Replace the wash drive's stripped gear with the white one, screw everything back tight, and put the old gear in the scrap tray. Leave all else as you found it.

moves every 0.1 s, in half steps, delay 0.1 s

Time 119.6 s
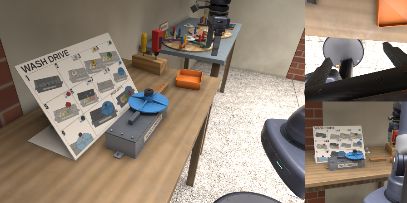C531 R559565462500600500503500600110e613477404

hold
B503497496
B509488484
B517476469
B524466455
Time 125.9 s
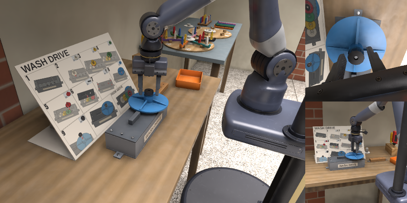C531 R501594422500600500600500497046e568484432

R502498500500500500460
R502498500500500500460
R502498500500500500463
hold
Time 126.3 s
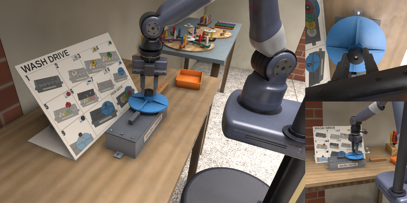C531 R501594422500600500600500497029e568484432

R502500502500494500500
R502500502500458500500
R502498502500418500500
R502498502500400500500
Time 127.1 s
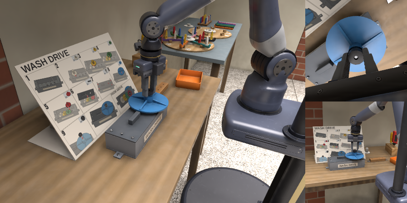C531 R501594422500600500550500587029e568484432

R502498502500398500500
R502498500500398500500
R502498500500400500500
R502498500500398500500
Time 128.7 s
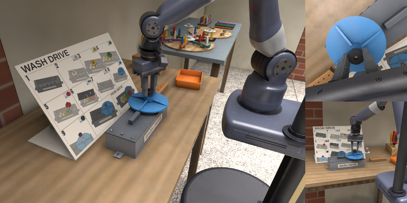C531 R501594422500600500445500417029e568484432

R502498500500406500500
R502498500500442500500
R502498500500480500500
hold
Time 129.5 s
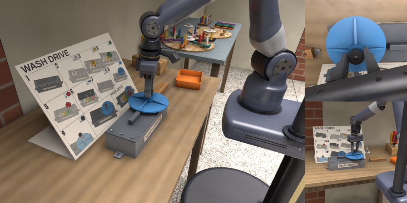C531 R501594422500600500486500401039e568484432

hold
R502500502500506500500
R502500502500546500500
R502500502500588500500
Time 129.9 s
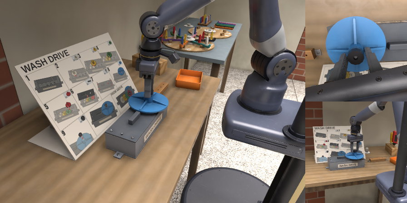C531 R501594422500600500472500404039e568484432

R502498502500606500500
R502498502500610502500
R502498502500610502500
R502498500500610500500
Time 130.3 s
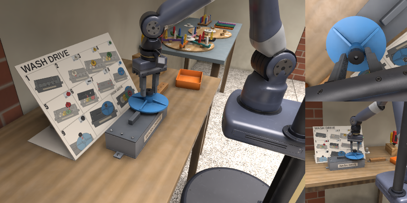C531 R502594422499600500411500455039e568484432

R500500500500612500500
R500500500500610500500
R502498502500610500500
R502498502500610500500
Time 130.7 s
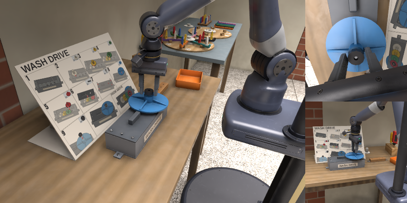C531 R501594422500600500407500536039e568484432

R502498502500610500500
R502500500500610500500
R502500500500610502500
R502498502500610502500
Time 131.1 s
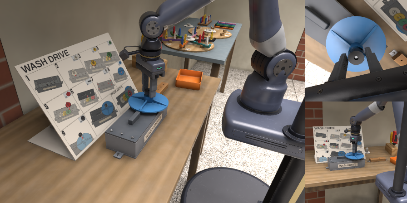C531 R501594422500600500465500594039e568484431

R502498502498610500500
R502498502498612500500
R502500500500610500500
R502498500500610500500
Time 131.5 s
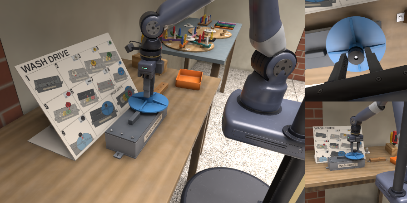C531 R501594422500600500546500589039e568484432

R502498502500610500500
R502498502500608500500
R502500500500610500500
R502500500500610502500
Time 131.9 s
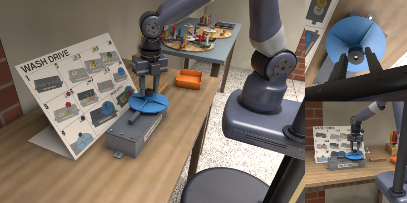C531 R501594422500600500597500525039e568484432

R500498502500610502500
R502498502500610500500
R502500502500612500500
R502500500500604500500
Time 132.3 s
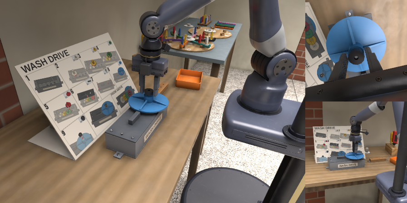C531 R501594422500600500583500445039e568484432

R502498500500564500500
hold
hold
hold
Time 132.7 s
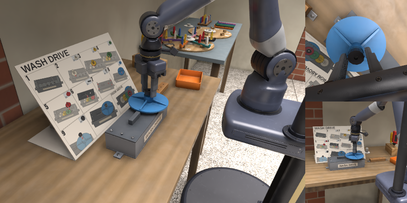C531 R501594422500600500565500424039e568484432

R502500502500500500461
hold
hold
hold
R502498500500474500500
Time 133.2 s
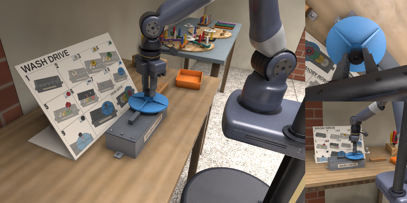C531 R501594422500600500564500424029e568484432

R502498500500430500500
R502498500500400500500
R502498500500392500500
R502498500500390500500
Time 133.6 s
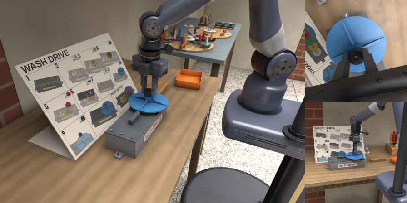C531 R501594422500600500595500469029e568484432

R502498500500390500500
R502498500500390500500
R502498500500388500500
R502498500500390500500
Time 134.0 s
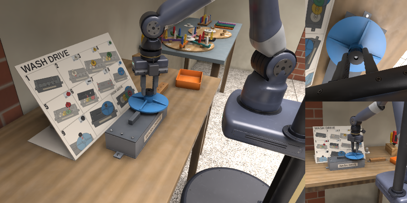C531 R501594422500600500587500550029e568484432

R502498500500390498500
R502498500500390498500
R502498500500390500500
R502498502500390500500
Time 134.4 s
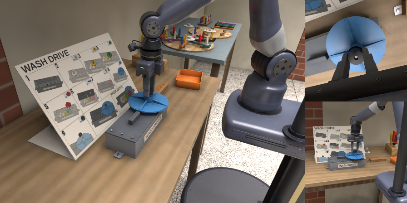C531 R501594422500600500521500598029e568484432

R502498502500390498500
R502498500500388500500
R502498500500390500500
R502498500502390500500
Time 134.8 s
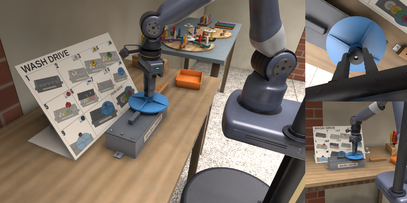C531 R501594422499600500441500581029e568484432

R502498500500390500500
R502498502500390500500
R502498502502390500500
R502498502502390500500
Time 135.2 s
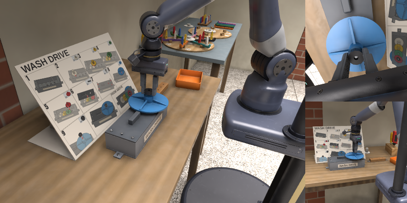C531 R501594422500600500401500511029e568484432

R502498502500390500500
R502498502500390500500
R502498502500390500500
R502498500500390500500
